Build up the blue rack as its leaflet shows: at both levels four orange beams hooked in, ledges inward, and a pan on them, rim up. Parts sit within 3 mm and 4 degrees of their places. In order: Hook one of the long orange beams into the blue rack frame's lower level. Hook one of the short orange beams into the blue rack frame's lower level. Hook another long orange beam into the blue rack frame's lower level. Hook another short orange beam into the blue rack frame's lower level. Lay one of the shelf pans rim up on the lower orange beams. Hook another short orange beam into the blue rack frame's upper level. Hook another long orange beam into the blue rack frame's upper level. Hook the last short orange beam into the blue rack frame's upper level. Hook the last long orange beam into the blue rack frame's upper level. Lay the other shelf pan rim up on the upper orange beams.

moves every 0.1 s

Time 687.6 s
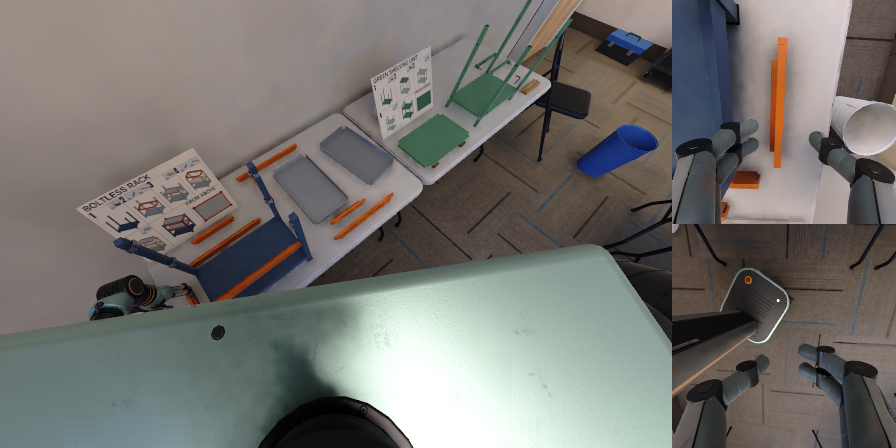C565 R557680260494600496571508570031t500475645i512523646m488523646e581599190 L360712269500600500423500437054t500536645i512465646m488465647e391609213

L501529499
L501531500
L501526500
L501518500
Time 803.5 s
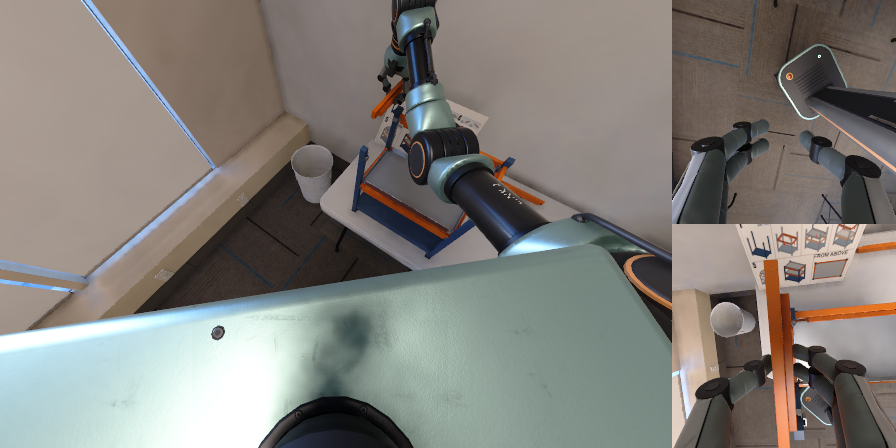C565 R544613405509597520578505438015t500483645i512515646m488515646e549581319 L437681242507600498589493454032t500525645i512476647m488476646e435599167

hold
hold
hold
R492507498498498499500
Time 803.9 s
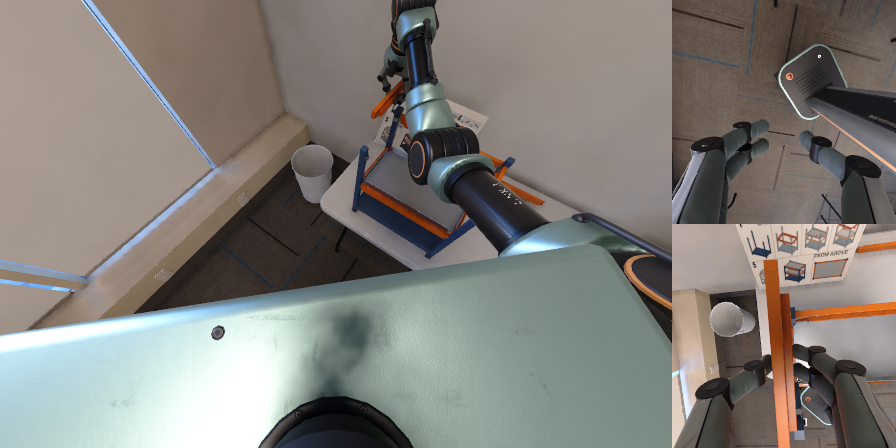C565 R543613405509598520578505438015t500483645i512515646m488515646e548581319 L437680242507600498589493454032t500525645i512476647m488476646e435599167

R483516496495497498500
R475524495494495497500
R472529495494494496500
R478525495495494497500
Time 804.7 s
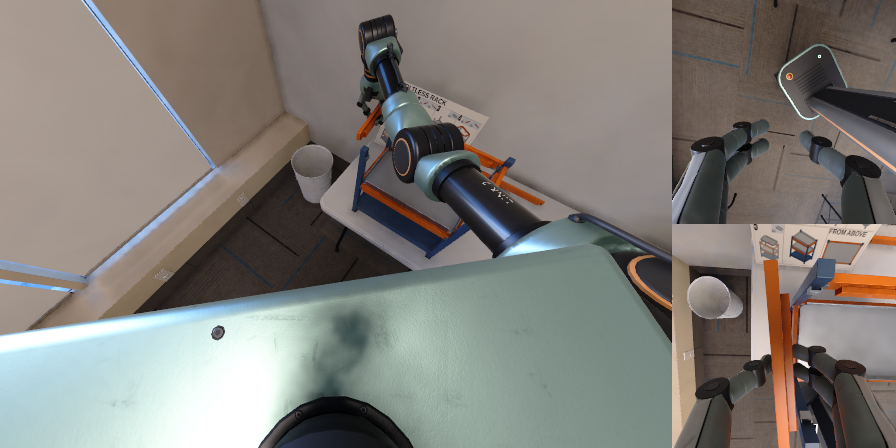C565 R532630402514598510585493449015t500483645i512515646m488515646e541580318 L437681242507600498589492454032t500525645i512476647m488476646e436599167

R512507490
R511506490
R509504490
R506502491500501500500
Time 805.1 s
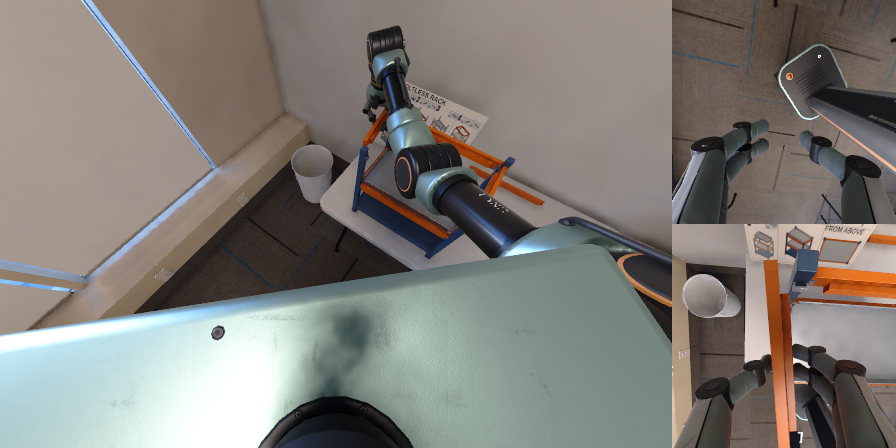C565 R536633398514598510586493450015t500483645i512515646m488515646e543588315 L437681242507600498589493454032t500525645i512476647m488476646e435599167

R504502491500502500500
R504501492499504500500
R505501494500506500500
R506502496500507500500
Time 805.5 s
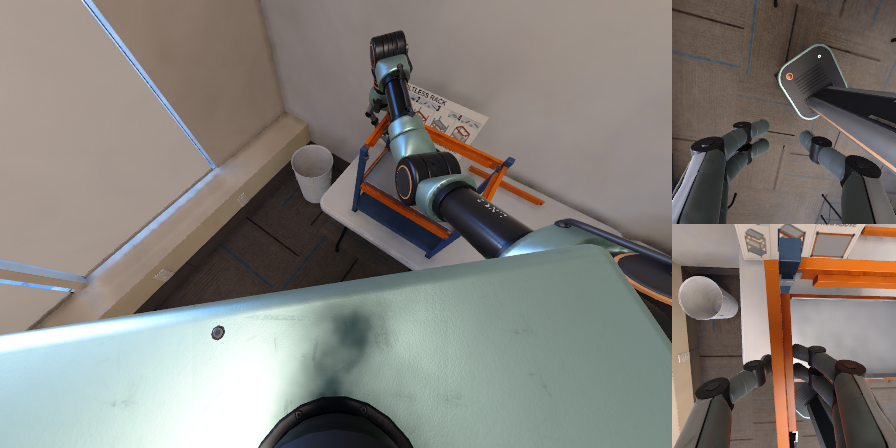C565 R538634395514599509583493445015t500483645i512515646m488515646e544591313 L437681242507600498589493454032t500525645i512476647m488476646e435599167

R506502497500507500500
R504503498
R502506499
R501507499
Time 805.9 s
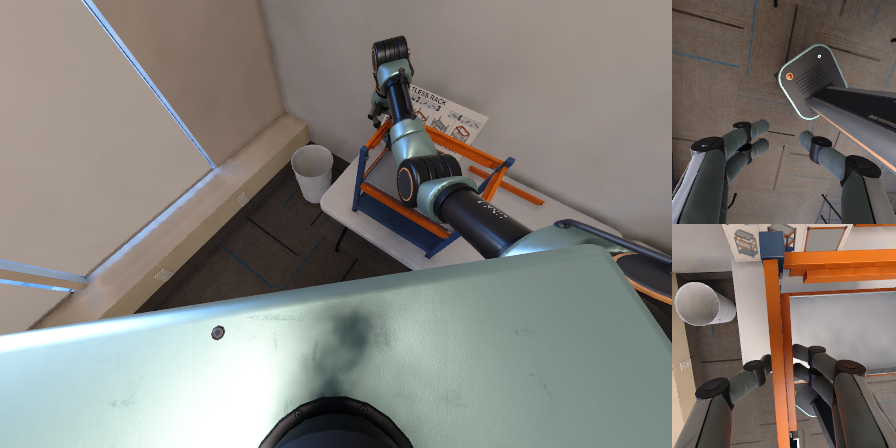C565 R540636395515599508580493440015t500483645i512515646m488515646e545592313 L437681242507600498589493454032t500525645i512476647m488476646e435599167

R501508500
R500510500
R500509500
R500505500
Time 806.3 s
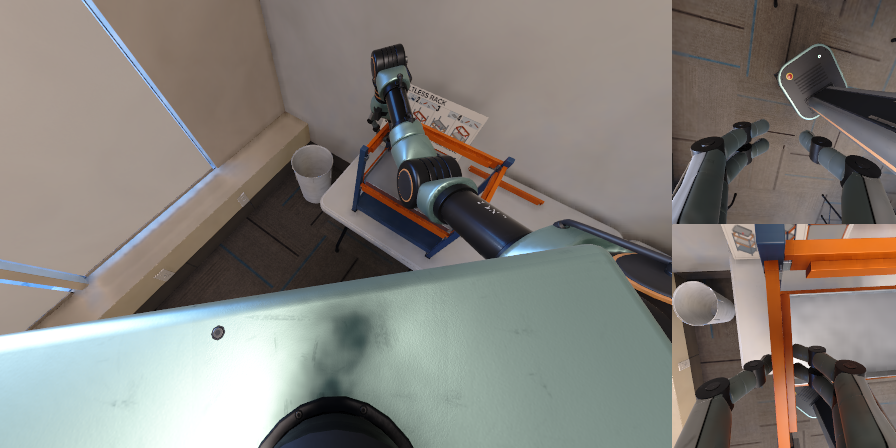C565 R540640395515599508580493440015t500483645i512515646m488515646e545592313 L437681242507600498589493454032t500525645i512476647m488476646e435599168

hold
hold
Rt500511496i500489496m500490496
Rt500499500i500499500m500499500
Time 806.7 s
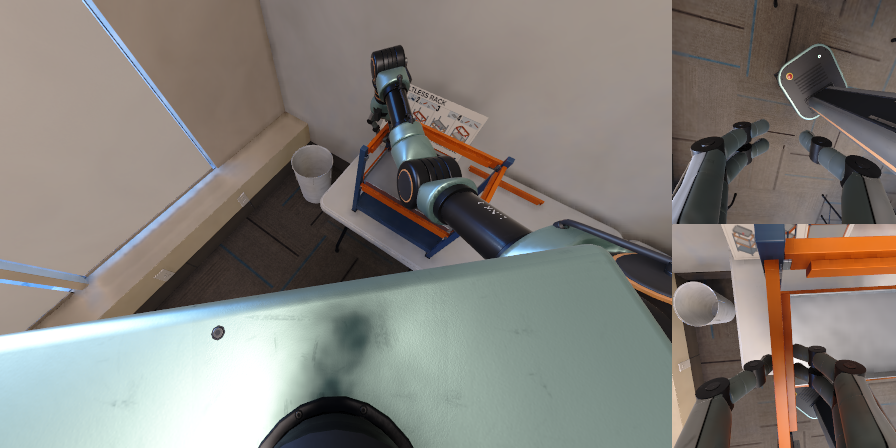C565 R540640395515598509580493440015t500483645i512515646m488515646e545592313 L437681242507600498589493454032t500525645i512476647m488476646e435599168

R500500500t500498500i500501500m500501500
R501498500t500497500i500502500m500502500
R501494500t500497500i500503500m500503500
R500489499t500494500i500507499m500506499
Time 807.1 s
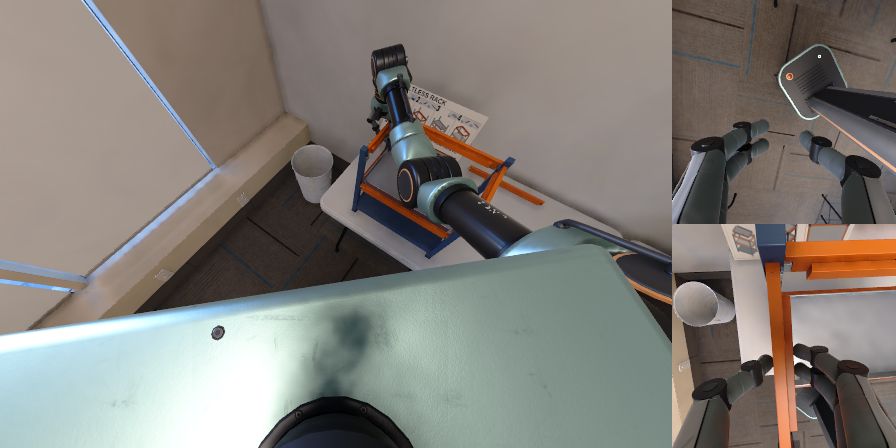C565 R540640395515599508580493440021t500480645i512518647m488518647e545592312 L437681242507600498589493454032t500525645i512476647m488476646e435599167

R500482498t500496501m500506500
R501477498500499500500i500505500
R507476500502493501500t500499500
R516478501504486503500
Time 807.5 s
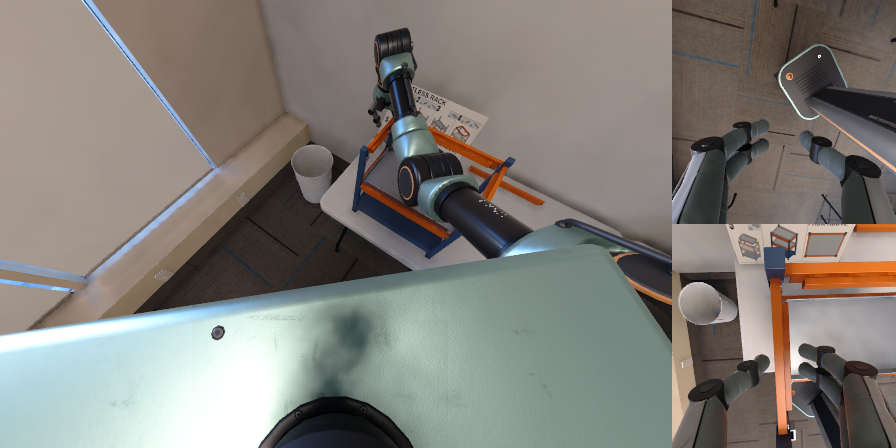C565 R541631396514598510582494443031t500476646i512524646m488523646e546592313 L437681242507600498589493454032t500525645i512476647m488476646e436599167

R531480502506480504500
R545483501507476505500
R555488497506474505500
R560491492504474505500
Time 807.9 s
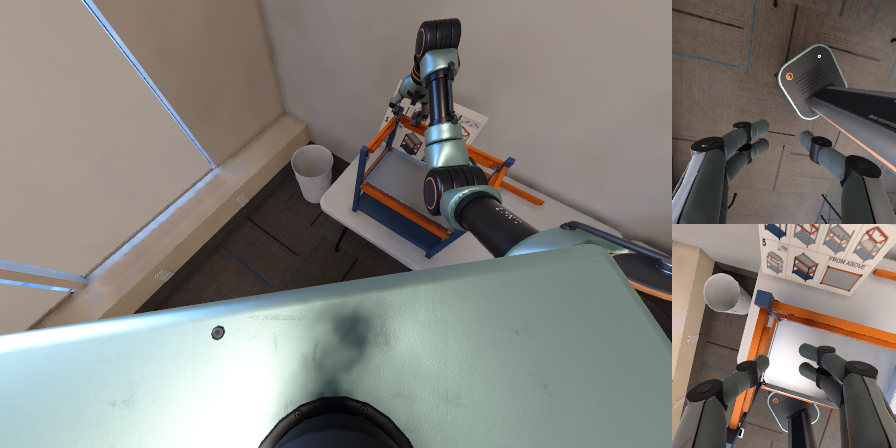C565 R558624396501597522597504475032t500475645i512524647m488524647e563597310 L437681242507600498589492454032t500525645i512476647m488476646e435599167

R557492487503476504500
R550492484502478503500
R535493486501483502500
R524494489500489501500
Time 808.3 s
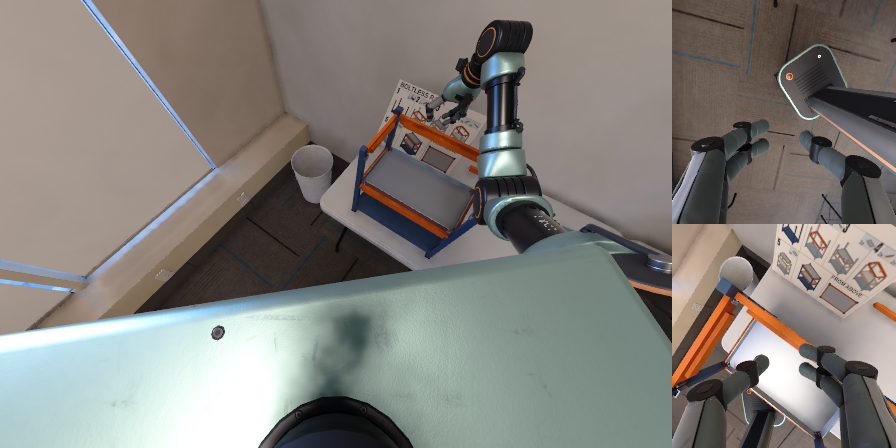C565 R579621391489596524599509507032t500475645i512524647m488524647e585597304 L437680242507600498589493454032t500525645i512476647m488476646e434599167

R511497494500495500500
hold
hold
hold
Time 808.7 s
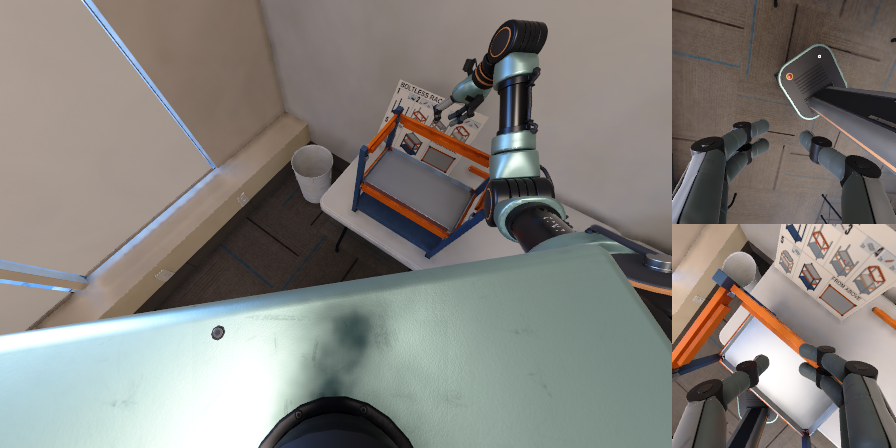C565 R582621390488596524599510512032t500475645i512524647m488524647e588596303 L437681242507600498589493454032t500525645i512476647m488476646e435599167

hold
hold
hold
hold
hold
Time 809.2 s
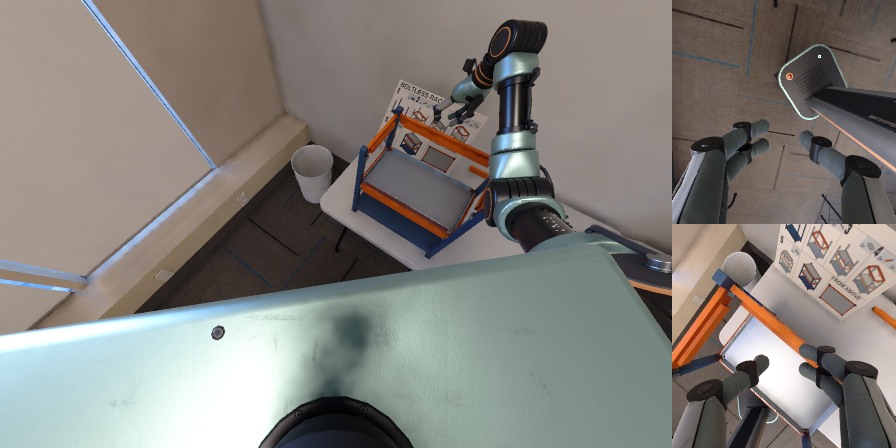C565 R582621389488596524599510512032t500475645i512524647m488524647e588596303 L437680242507600498589493454032t500525645i512476647m488476646e435599167

B501498500
B503492500
R500499499 B505482500
B508472500
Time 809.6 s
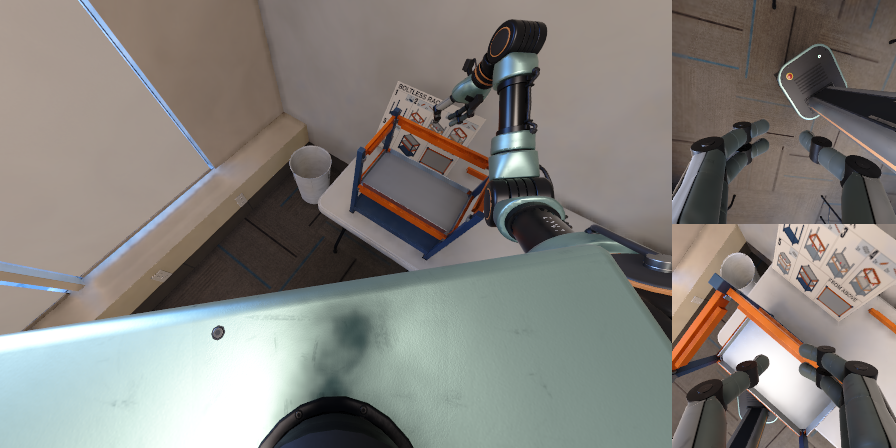C565 R583620390489596524599509512032t500475645i512524647m488524647e589596303 L438681243508600498588492454032t500525645i512476647m488476646e436599168

B511464500
B514456500
B516450500
B517444500
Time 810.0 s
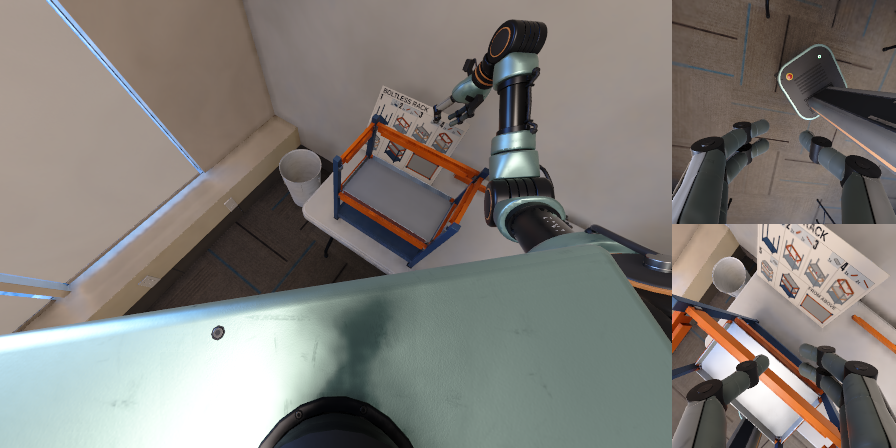C565 R582621390488596524599509511032t500475645i512524647m488524647e585596302 L437681242507600498589493454032t500525645i512476647m488476646e432599166

B518440500
B519438500
B520435500
B520435500
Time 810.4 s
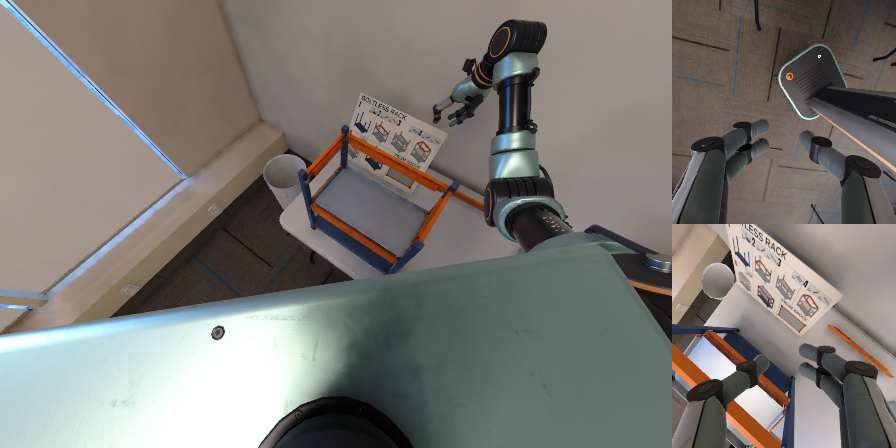C565 R582620390488596524599509512032t500475645i512524647m488524647e585596302 L437681242507600498589493454032t500525645i512476647m488476646e432599166

B520437500
B519440500
B517443500
B515450500
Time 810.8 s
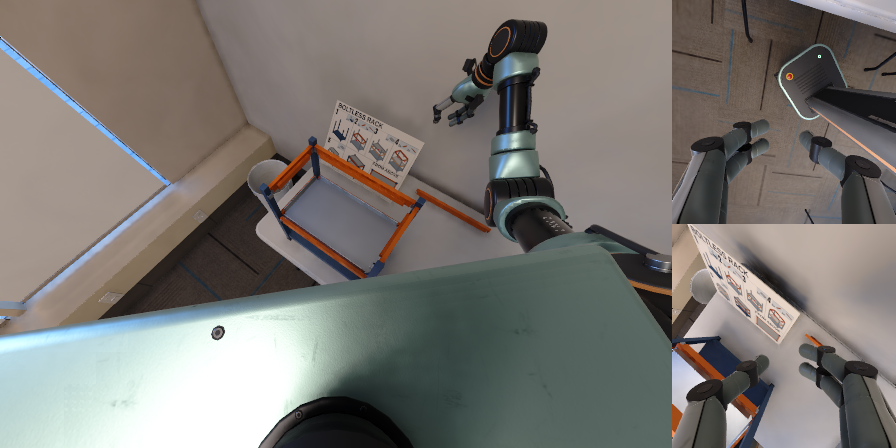C565 R582621389488596523599510512032t500475645i512524647m488524647e584596301 L436680242507600498589493454032t500525645i512476647m488476646e431599165

R497497496500500500500 B514456500
B512462500
B509471500
B506480500
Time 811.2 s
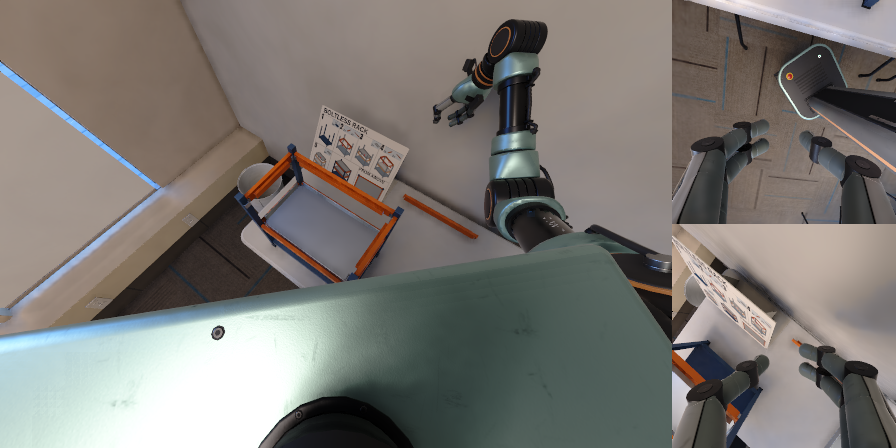C565 R582621389487596523599510511032t500475645i512524647m488524647e586596302 L436680242507600498589493454032t500525645i512476647m488476646e432599166

R497497498 B503490500
hold
hold
hold
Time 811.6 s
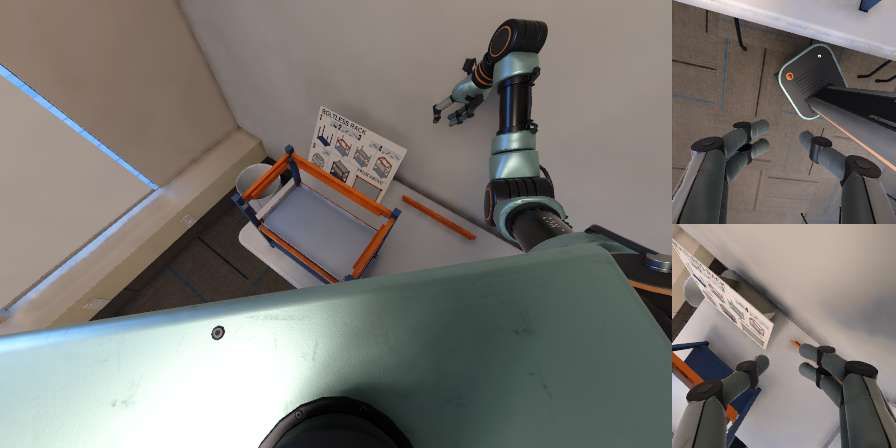C565 R582620389488596523599510512032t500475645i512524647m488524647e589596303 L437681242507600498588493454032t500525645i512476647m488476646e435599167

hold
hold
hold
hold
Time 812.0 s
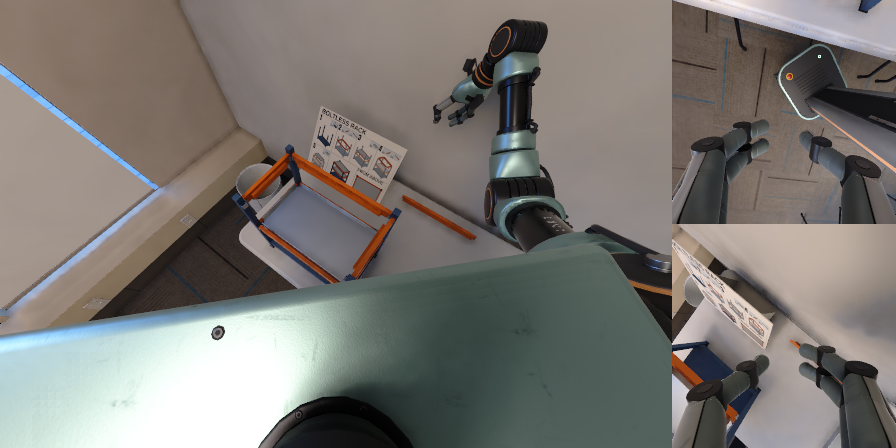C565 R582621389488596523599510511032t500475645i512524647m488524647e588596303 L437680242507600498589493454032t500525645i512476647m488476646e435599167

hold
hold
hold
R500500499 L500501499
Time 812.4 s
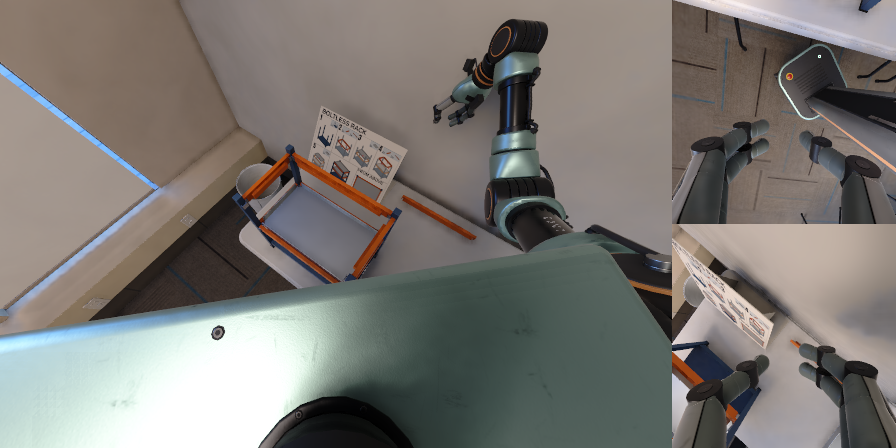C565 R582620389488596523599510512032t500475645i512524647m488524647e589596303 L437681242507600498589493454032t500525645i512476647m488476646e435599168

R500504499e500505500 L500505499e500506500
R500510499e500511500 L500510500e499512500
R499515499e500517501 L500515499e499517500
R499519499e500520500 L499520499e500520500
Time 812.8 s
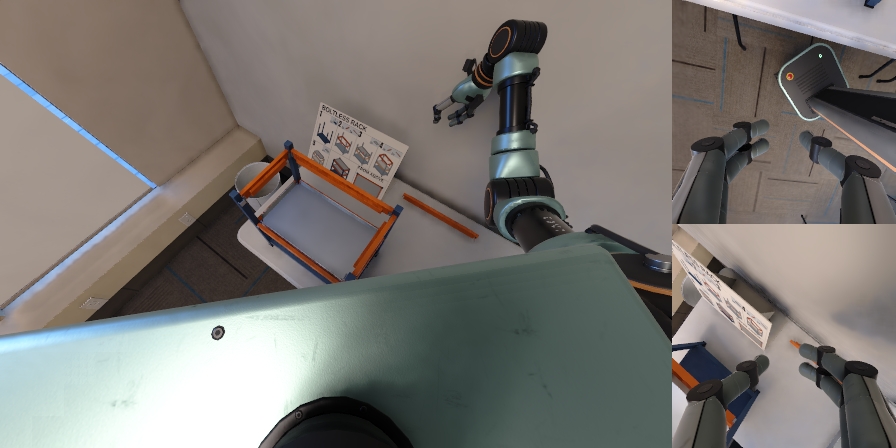C565 R582621389488596523599510512032t500475645i512524647m488524647e588595303 L437681242507600498589493454032t500525645i512476647m488476646e435598167

R499524498e500522499 L499525499e501522501
R500523499e500521499 L500524499e502522501
R500522499e500521500 L500522499e501521501
R500521499e500521500 L500521499e500521500
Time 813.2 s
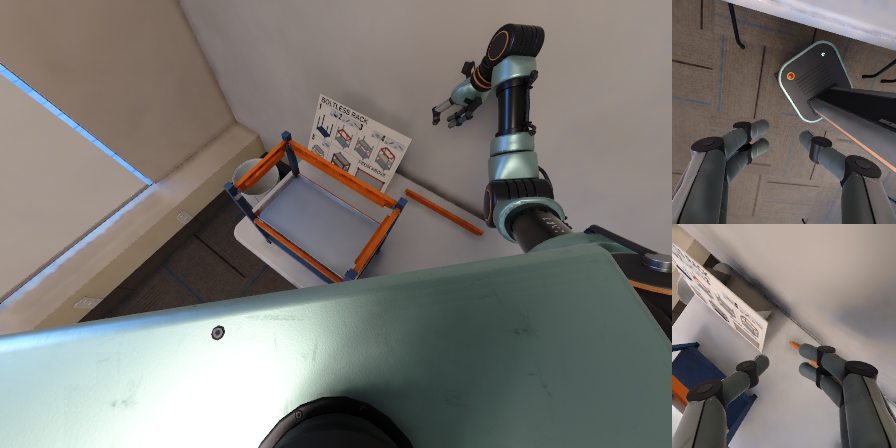C565 R582622389488596523599510512032t500475645i512524647m488524647e588596303 L437682242507600498589493454032t500525645i512476647m488476646e436598168

R500520498e500521500 L500521499e500521500
R499518498e500520500 L500519499e500521500
R499518499e500520500 L499519499e500520500
R500518499e500520501 L499519499e499520500
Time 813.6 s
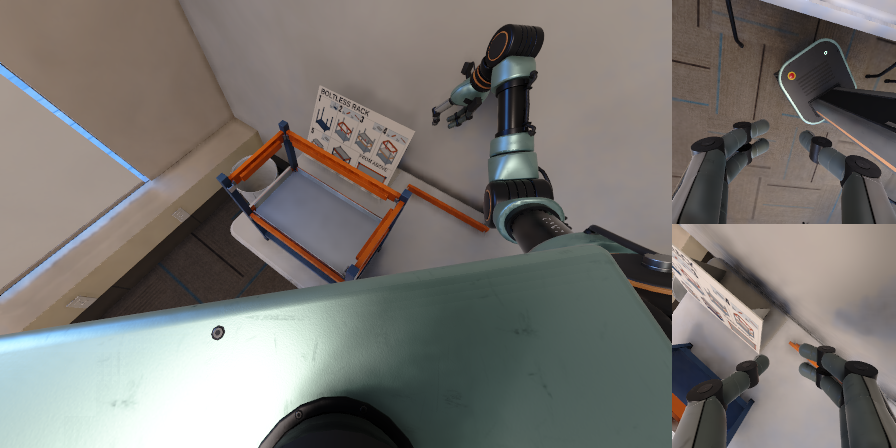C565 R582622389488596523599510512032t500475645i512524647m488524647e588596303 L437682242507600498589493454032t500525645i512476647m488476646e436598168

R500518499e500520501 L500519499e500520500
R500519499e500520500 L500520499e500521500
R499520499e500521500 L500521499e500521500
R499518499e500520500 L500519499e500520500
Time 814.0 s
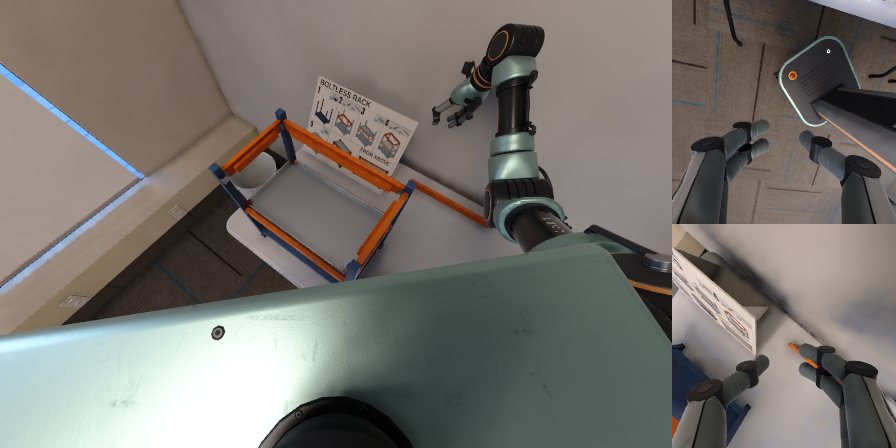C565 R582622389488596523599510512032t500475645i512524647m488524647e588596303 L437682242507600498589493454032t500525645i512476647m488476646e436599168

R500519498e500520500 L500519499e500520500
R500520498e500521500 L499520499e500521500
R500519499e500520500 L499520499e499521500
R499518499e500520501 L500519500e500521500
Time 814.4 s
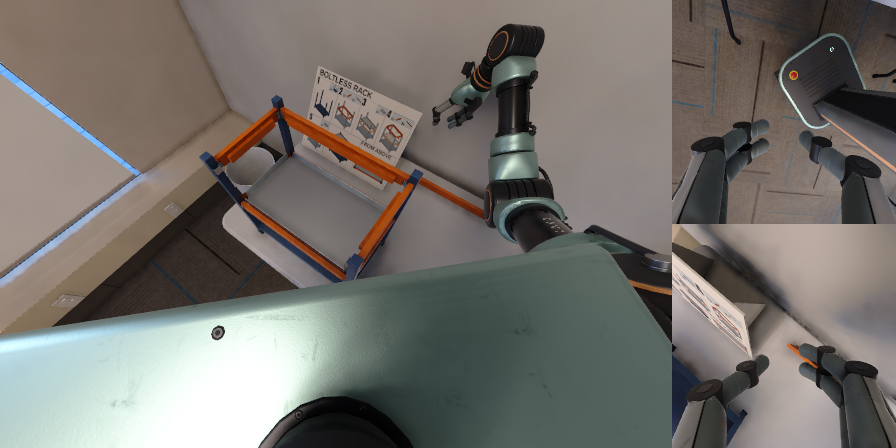C565 R582622389488596523599510511032t500475645i512524647m488524647e588596303 L437682242507600498589493454032t500525645i512476647m488476646e436598168

R499516499e500519501 L500517500e500520500
R500513499e500518502 L500514499e498518499
R500508499e500513502 L500510498e498513499
R500503499
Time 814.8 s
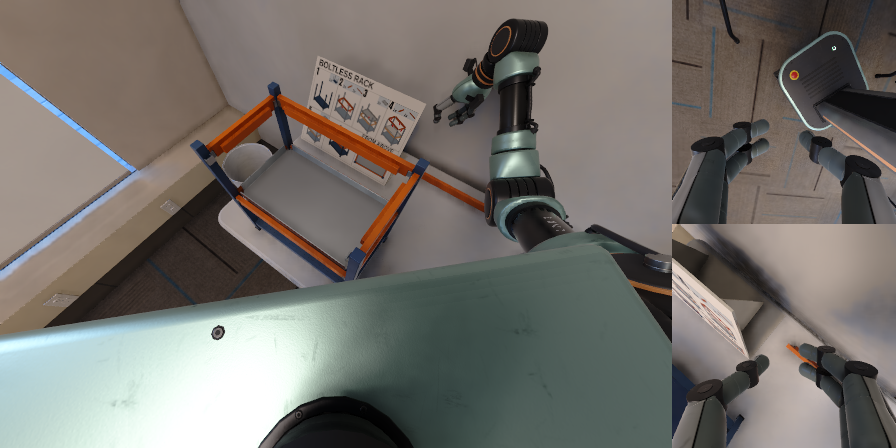C565 R582620389488596523599510511032t500475645i512524647m488524647e588596303 L437680242507600498589493454032t500525645i512476647m488476646e435599167

hold
hold
hold
L499500500
R500501498500499500500
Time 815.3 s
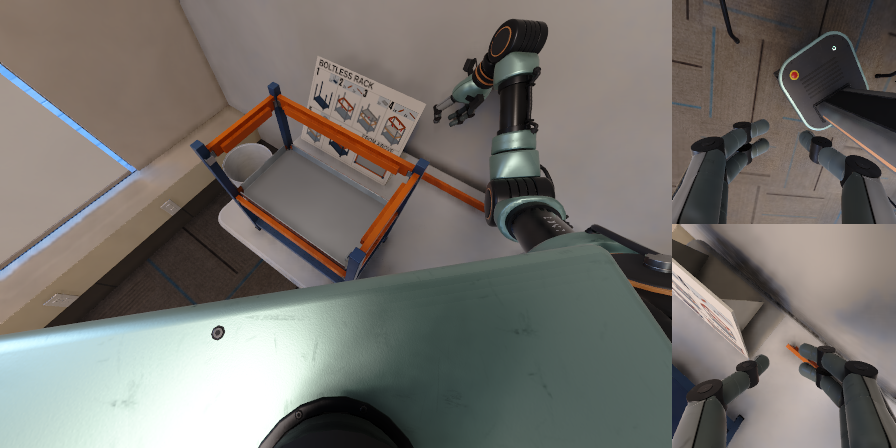C565 R582621389488596523599510511032t500475645i512524647m488524647e588596303 L437680242507600498589493454032t500525645i512476647m488476646e435599167

R506507494500495499500
R514516488499490499500 L500500499
R522526482499485498500
R528534477499480497500
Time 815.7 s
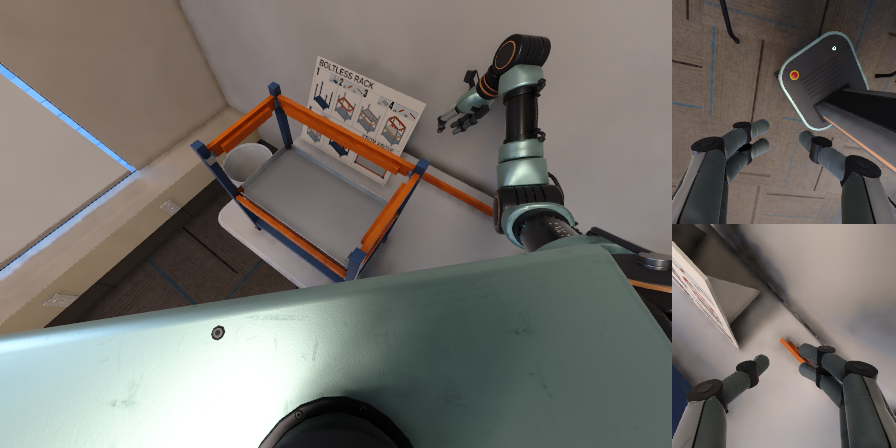C565 R588628385486597520596508525032t500475645i512524647m488524647e594598298 L437680242507600498589493454032t500525645i512476647m488476646e435599167

R531539474499477497500
R532540473499477496500
R532540472499477496500
R531539473499477496500
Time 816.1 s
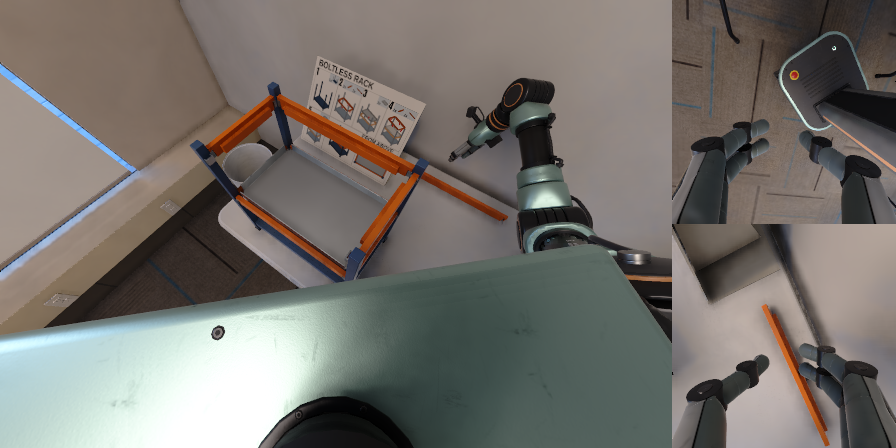C565 R602646373486598514582504557032t500475645i512524647m488524647e603600287 L437680242507600498589493454032t500525645i512476647m488476646e435599168

R529536474500478496500
R527532476500480497500
R520524481500485498500
R513516487501490498500
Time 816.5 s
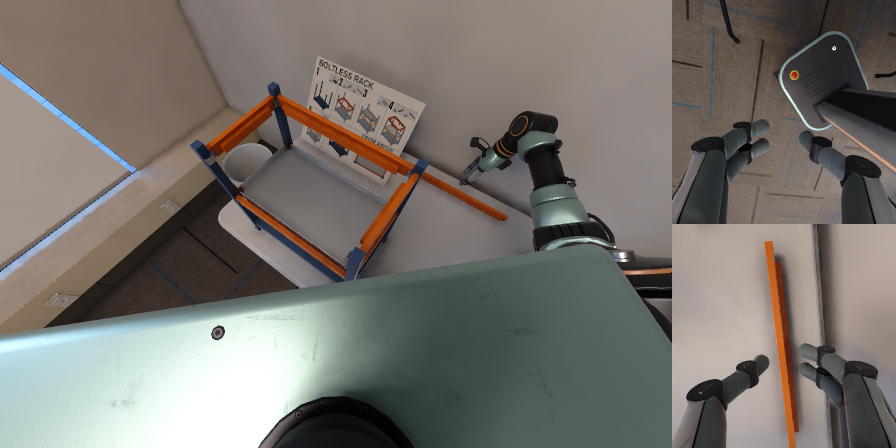C565 R613660364486599509562501578032t500475645i512524647m488524647e609600280 L437680242507600498589493454032t500525645i512476647m488476646e435599168

R507508493
R502501497500499499500
R499499499
hold
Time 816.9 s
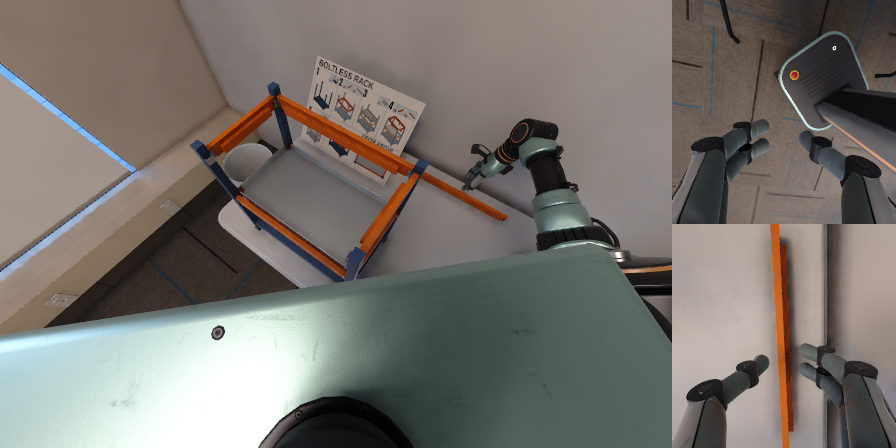C565 R615662362487599509559500581032t500475645i512524647m488524647e610600278 L437680242507600498589493454032t500525645i512476647m488476646e435599168

hold
hold
hold
R499499500
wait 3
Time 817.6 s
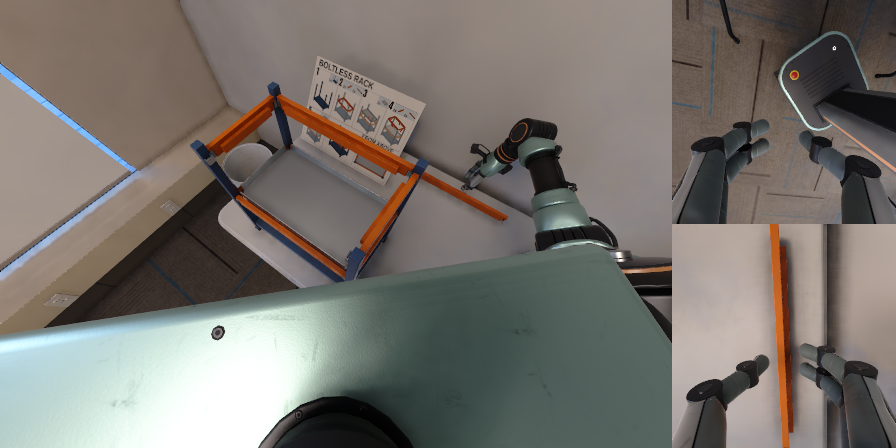C565 R615662362487599509559500581032t500475645i512524647m488524647e609601278 L437681242507600498589493454032t500525645i512476647m488476646e435599168

R500509499
R500520499
R499528499
R499531499
